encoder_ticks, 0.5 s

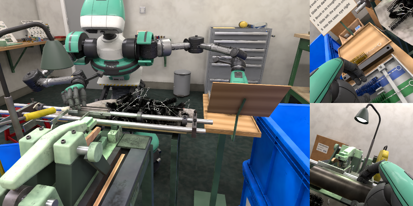R joints 79 36 -70 120 -9 -65 92, 638 15 765, 60 37 -71, 78 -8 63, 42, tips 16 20 124, 24 73 125, 7 79 125, -10 41 61, -21 40 55. L joints 109 117 -87 89 117 -59 -42, 401 645 731, 0 -1 -100, -99 12 0, 24, tips 15 -29 124, 23 -67 125, 6 -68 126, -10 -43 56, -22 -42 51. Torso joints 46. Base. Camera 1318 376 1092, -92 -10 -39, -10 99 -1
2944,2462,1253,3418,1943,1311,3093,42,16,20,124,24,73,125,7,79,125,-10,41,61,-21,40,55,3290,3383,1061,3066,3378,1382,1572,24,15,-29,124,23,-67,125,6,-68,126,-10,-43,56,-22,-42,51,46,0,0,2048

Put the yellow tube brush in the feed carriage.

2944,2462,1254,3413,1950,1311,3092,27,16,26,123,23,71,124,7,77,125,-10,41,61,-21,40,55,3263,3314,1165,3026,3341,1317,1639,26,15,-26,124,23,-67,125,6,-68,125,-10,-41,61,-21,-40,56,46,0,0,2048
